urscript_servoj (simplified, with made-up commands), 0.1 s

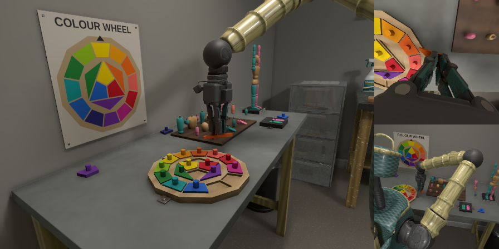R joints 127 12 57 113 -61 -58 76, 585 105 85, 0 0 -100, 10 -99 0, 8. Torso joints 512. Base. Camera 62 571 297, 80 -53 -27, -56 -83 -4
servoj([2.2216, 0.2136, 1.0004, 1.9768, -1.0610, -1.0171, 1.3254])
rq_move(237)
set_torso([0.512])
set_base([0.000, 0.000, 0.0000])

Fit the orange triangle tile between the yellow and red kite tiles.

servoj([2.2352, 0.1223, 1.0222, 1.9492, -1.0193, -0.9947, 1.4732])
rq_move(255)
set_torso([0.510])
set_base([0.000, 0.000, 0.0002])
